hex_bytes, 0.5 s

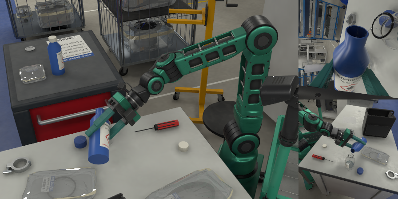R -188 816 907, -71 48 -51, 40 87 27, 63. Camera 1951, 0 59 81, 100 0 0

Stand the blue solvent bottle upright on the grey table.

6E46EC8126009D244894A
